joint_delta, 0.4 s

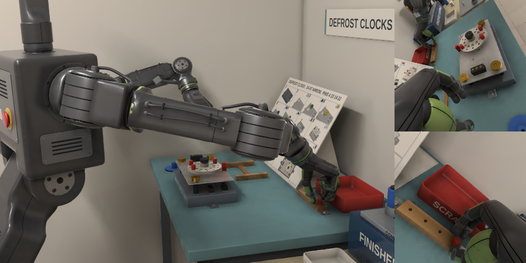R joints 74 45 -91 84 -140 58 -106, 621 -275 33, 7 1 -100, 95 -29 7, 19, tips 15 30 124, 24 64 125, 6 63 125, -10 42 59, -22 40 54. L joints 68 32 -50 62 96 -92 -70, 559 193 126, 0 0 -100, 8 100 0, 35, tips 15 -22 125, 24 -72 125, 7 -72 125, -10 -40 66, -21 -39 60. Torso joints 439. Base. Camera -305 -1091 514, 54 80 -24, 82 -57 -3

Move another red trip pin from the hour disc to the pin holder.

R551521517544546555471501t500500500i500500501m501501500r500499506l501499505 L500500500501500500500501t500500500i500500500m500500500r500500500l500500500 B500500500
